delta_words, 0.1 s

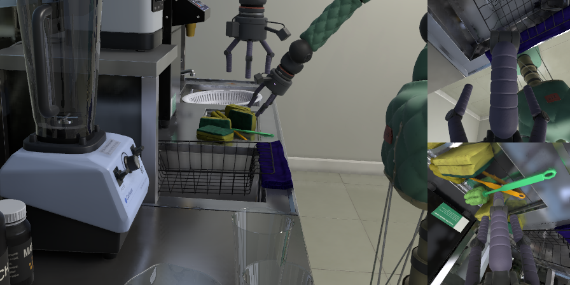R 163 409 1798, -51 84 19, 79 54 -28, 42. L 97 226 1389, 0 100 0, 7 0 100, 102. Camera 716, 1 28 96, 100 -4 0

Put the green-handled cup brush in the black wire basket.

R left 4 down 12 away 1 L right 0 tipaway 0
